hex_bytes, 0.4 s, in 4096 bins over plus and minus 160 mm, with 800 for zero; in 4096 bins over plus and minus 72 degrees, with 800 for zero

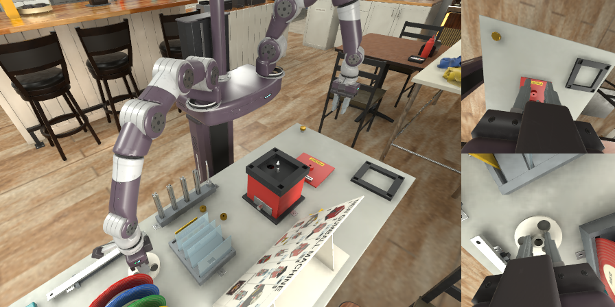R -292 749 357, 0 100 0, 48 0 -88, 27. L 457 537 928, 0 100 0, 71 0 -70, 30. Base. Camera 772, -2 64 77, 100 2 0

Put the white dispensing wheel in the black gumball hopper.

800802549800800800FFF800800800800800800AE5800800800
